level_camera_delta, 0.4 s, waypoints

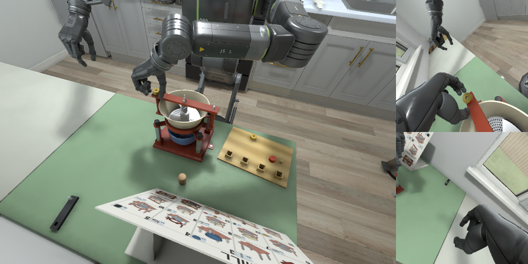R -388 332 611, 0 100 0, -33 0 -94, 16, tips 15 25 124, 15 69 125, 7 44 74, -10 40 66, -21 39 60. L -133 360 471, -1 100 0, 91 1 -41, 36, tips 12 -20 124, 24 -70 125, 6 -71 126, -10 -40 66, -21 -39 60. Base. Camera 562, 2 76 65, 100 -3 0

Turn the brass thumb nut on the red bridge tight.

R500499501500500500501t500500500i500500500m500500499r500500500l500500500 L508499509501499499501t514501500i500500500m500500500r500501499l500500499 B500500500
